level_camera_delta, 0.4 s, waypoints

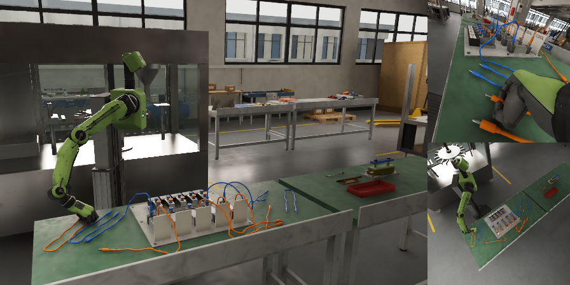R -594 785 1523, 6 94 33, 98 0 -18, 0, tips 18 37 105, 19 57 107, 6 44 65, -10 41 57. Base. Camera 1629, 0 24 97, 100 -1 0

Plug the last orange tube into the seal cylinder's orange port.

R510466489508495499501t502517489i504482488m500501497r500501498 B501500500
